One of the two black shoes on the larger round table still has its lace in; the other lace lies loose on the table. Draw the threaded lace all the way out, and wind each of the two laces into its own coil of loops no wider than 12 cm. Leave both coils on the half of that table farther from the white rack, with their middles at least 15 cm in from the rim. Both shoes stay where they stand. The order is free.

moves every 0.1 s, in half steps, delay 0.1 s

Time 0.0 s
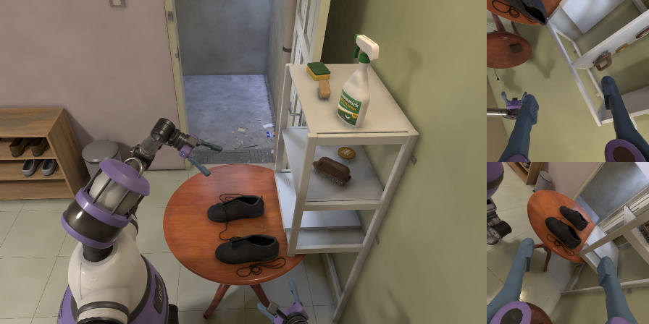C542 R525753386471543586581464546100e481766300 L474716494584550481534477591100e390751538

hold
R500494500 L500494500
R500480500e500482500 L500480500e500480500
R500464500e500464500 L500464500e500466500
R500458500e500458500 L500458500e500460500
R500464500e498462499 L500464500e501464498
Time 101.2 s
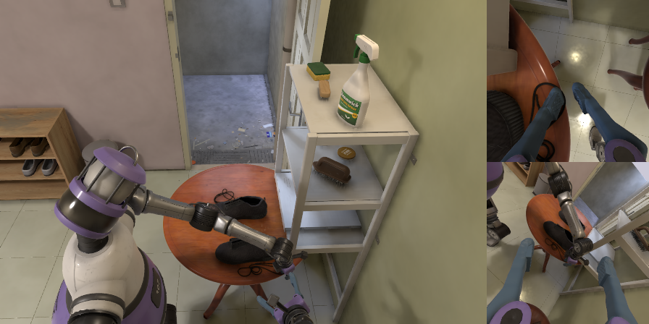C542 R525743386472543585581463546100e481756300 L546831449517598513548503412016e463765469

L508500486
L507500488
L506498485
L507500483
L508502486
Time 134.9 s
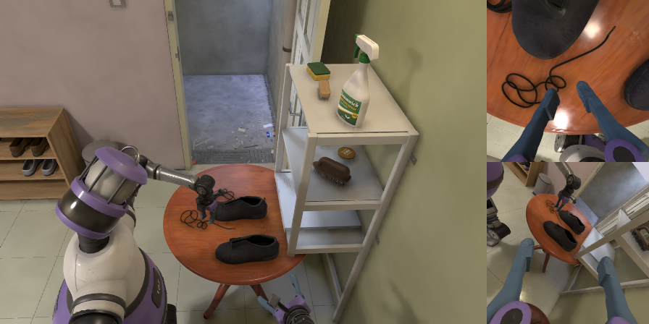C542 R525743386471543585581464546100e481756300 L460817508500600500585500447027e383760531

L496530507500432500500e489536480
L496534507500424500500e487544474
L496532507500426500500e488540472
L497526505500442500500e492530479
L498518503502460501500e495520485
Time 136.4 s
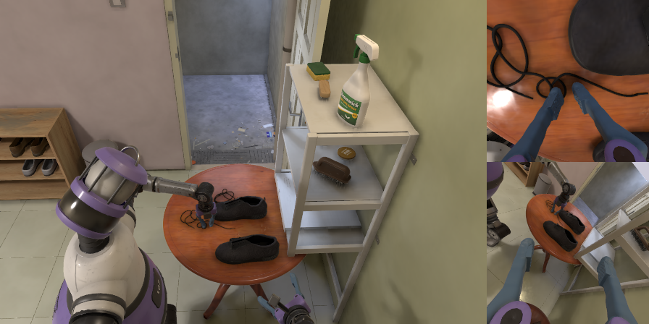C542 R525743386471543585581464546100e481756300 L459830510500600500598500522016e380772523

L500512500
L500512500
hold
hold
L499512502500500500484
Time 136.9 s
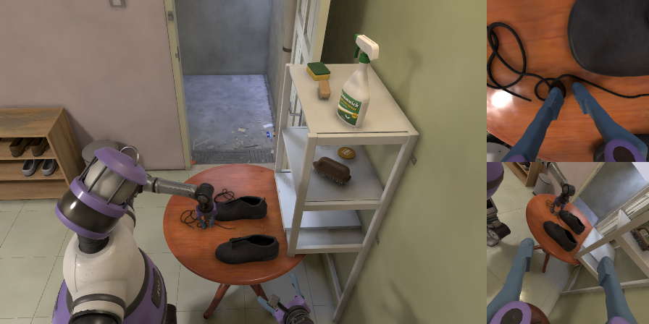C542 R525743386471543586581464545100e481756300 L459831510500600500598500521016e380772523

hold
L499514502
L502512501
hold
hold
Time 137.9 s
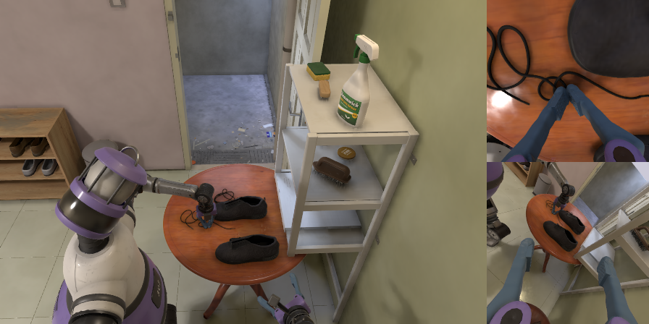C542 R525743386471543586581464545100e482756300 L459831510500600500598500521000e380772523

R500462500e500462500 L500468500e498464499
R498450499e502454501 L500450500e501454503
R500450500e502454501 L500448500e501454503
R502456501e502456501 L501454503e499458502
R500460500e500460500 L499460502e500460500
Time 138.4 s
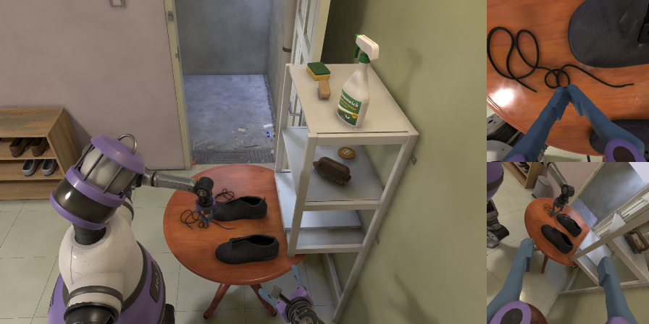C542 R525730386471543585581464546100e482744300 L459819510500600500598500521000e380761523

R500462500e498462499 L500462500e500460500
R500462500e500462500 L500462500e500460500
R500466500e498464499 L500466500e499464497
R500478500e497472498 L500480500e500472496
R500494500 L500494500
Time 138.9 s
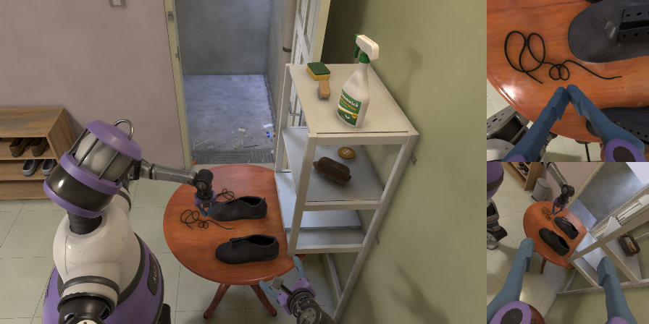C542 R525721386471543586581464546100e482735300 L459810510500600500598500521000e380752523

hold
hold
hold
hold
L507504500500490500516
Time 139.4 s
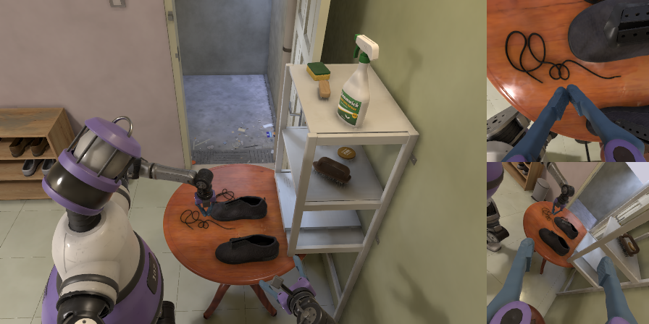C542 R525721386471543585581464546100e482734300 L459810510500600500598500521000e380751522

L515512497500478500500
L525520496500464500500
L533526499500452500500
L539532497500444500500e535546460
L541534497500440500500e538546455
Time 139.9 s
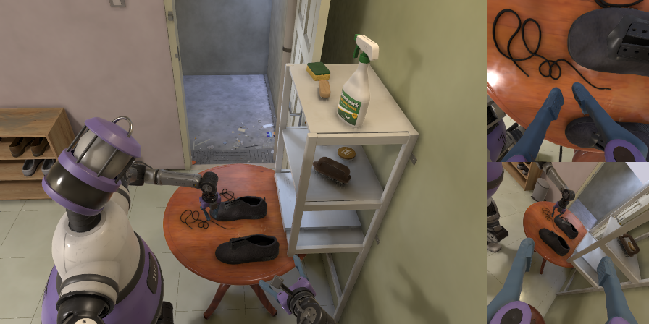C542 R525721386471543585581464546100e482734300 L467816510500600500583500556016e387759516

L541532497500442500500e539540458
L537528496501448498500e536532463
L524526498503466499500
L512526500503482499500
L507528500500488500500
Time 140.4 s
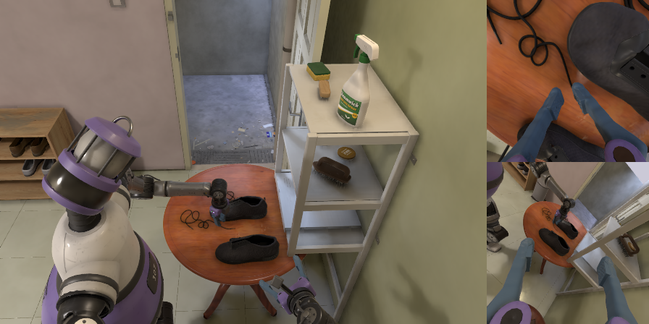C542 R525721386471543585581464546100e482734300 L475824509500600500555500583016e395767507

L505530499500490500500
L505526499500494500500
L502520501
L502518501
L500516500
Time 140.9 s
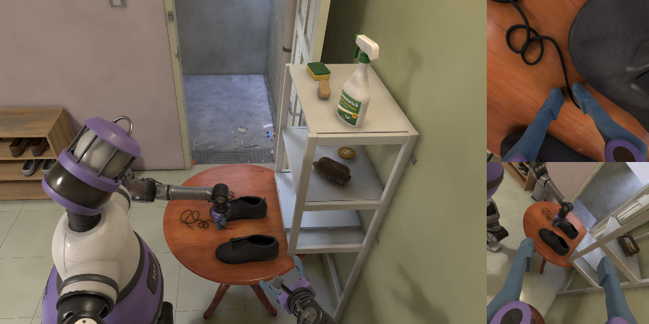C542 R525721386471543585581464546100e482734300 L476830509499600500551500586016e396768505

L500508500
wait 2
L500510500500500500492
L500510500500500500492
L500512500500500500492
hold
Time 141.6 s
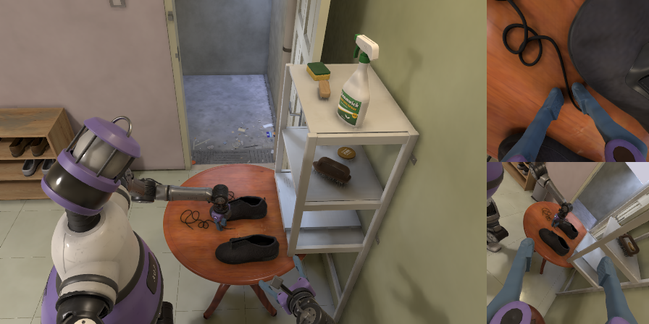C542 R525721385471543586581464545100e481734300 L476831509500600500551500586016e396768505

L500508500500500500495
hold
hold
hold
hold
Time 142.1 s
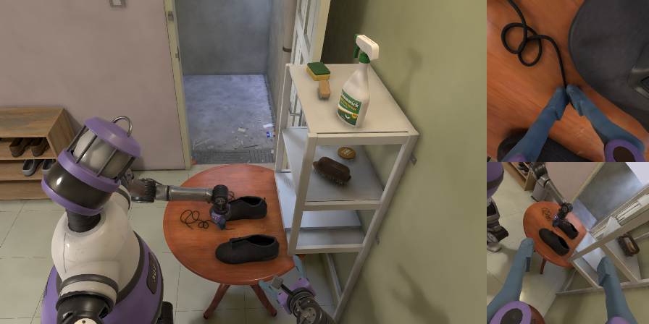C542 R525721386471543586581464546100e482734300 L476831509500600500551500586000e396768505

hold
L500496500
L498484499
L501468498e496498502
L500458496e498498503
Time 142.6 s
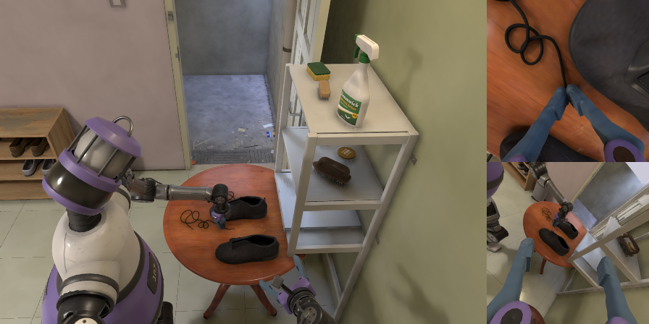C542 R525721386471543585581464546100e482734300 L476828509500600500551500586000e396768505

L502454492501500498500
L503452490503500495500e492484521
L504448486504500493500e491478527
L504448481505500491500e492484521
L505458484504500493500e495492509
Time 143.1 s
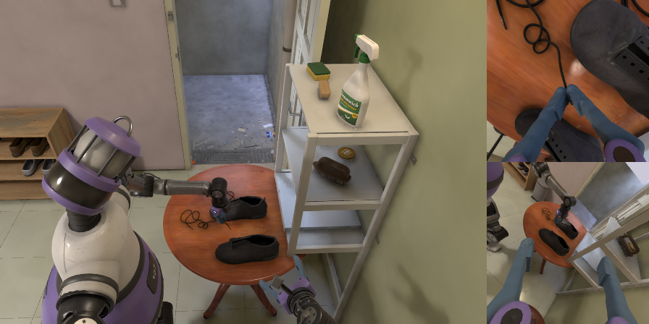C542 R525721386471543585581464546100e482734300 L477814505506600504550494586000e394764510

L503472490500500496500
L502488497499500497500
L501498498
hold
hold
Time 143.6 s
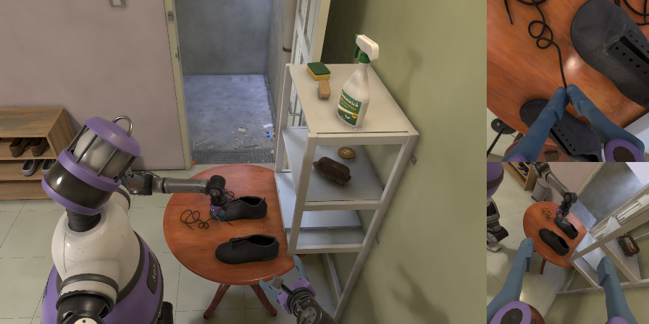C542 R525721386471543585581464546100e481734300 L477810504508600504550492586000e394764510

L500500500
hold
hold
hold
hold
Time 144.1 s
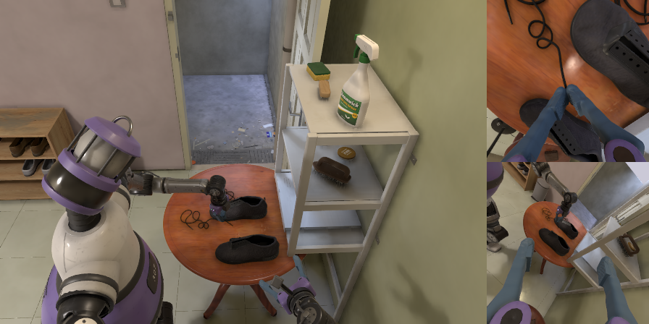C542 R525721386471543585581464546100e481734300 L477810504508600504550493586000e394764510

hold
L502486501502500497500e498488515
L502468501504500493500e497476528
L504444500506500490500e495474527
L507422500508500486500e496478523
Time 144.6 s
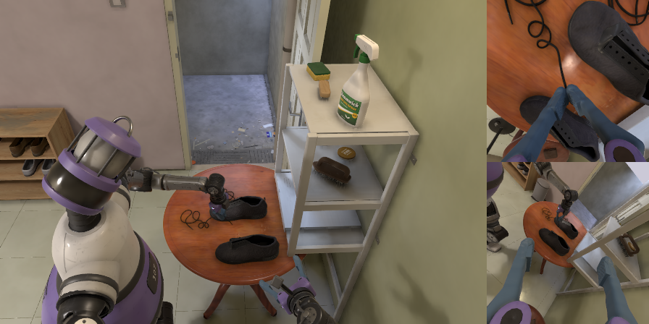C542 R525721386471543585581464546100e482734300 L478803504513599507550488586000e393760515

L508406502510500483500e497466533
L510398503509500480500e501454542
L511396502509500480500e504456537
L509396501511500481500e507448539
L511396502511500481500e511448537
